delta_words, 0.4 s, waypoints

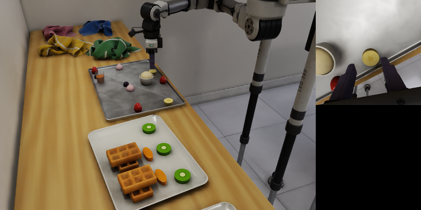R -33 527 1135, 0 100 0, -1 0 100, 44. Base. Camera 583, -1 55 84, 100 2 0

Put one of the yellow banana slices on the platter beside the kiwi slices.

R down 34 away 3 tipaway 0 B500500500
